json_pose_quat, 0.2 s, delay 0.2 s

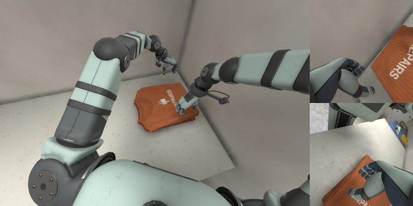R 399 -71 180, 16 -26 -95, -53 79 -31, 47, tips 13 10 104, 18 69 105, 3 69 106, -11 70 102. L 639 65 183, 0 2 -100, -50 87 2, 50, tips 12 -8 104, 18 -71 105, 3 -71 105, -11 -71 102. Base. Head 15 56. Camera 124 18 607, 54 14 -83, 26 -97 0
{"right": {"position": [0.399, -0.071, 0.180], "rotation": [0.039, -0.285, 0.946, -0.151], "gripper": 0.047, "thumb": [0.013, 0.010, 0.104], "index": [0.018, 0.069, 0.105], "middle": [0.003, 0.069, 0.106], "ring": [-0.011, 0.070, 0.102]}, "left": {"position": [0.639, 0.065, 0.183], "rotation": [0.003, -0.258, 0.966, 0.009], "gripper": 0.050, "thumb": [0.012, -0.008, 0.104], "index": [0.018, -0.071, 0.105], "middle": [0.003, -0.071, 0.105], "ring": [-0.011, -0.071, 0.102]}, "base": [0.000, 0.000, 0.000], "head": [0.261, 0.979]}

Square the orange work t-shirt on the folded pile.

{"right": {"position": [0.354, -0.035, 0.171], "rotation": [0.030, -0.316, 0.941, -0.114], "gripper": 0.051, "thumb": [0.013, 0.008, 0.104], "index": [0.018, 0.071, 0.105], "middle": [0.003, 0.071, 0.106], "ring": [-0.011, 0.071, 0.102]}, "left": {"position": [0.637, 0.120, 0.174], "rotation": [0.003, -0.258, 0.966, 0.010], "gripper": 0.056, "thumb": [0.012, -0.006, 0.104], "index": [0.018, -0.073, 0.105], "middle": [0.003, -0.073, 0.105], "ring": [-0.011, -0.074, 0.102]}, "head": [0.260, 0.978]}
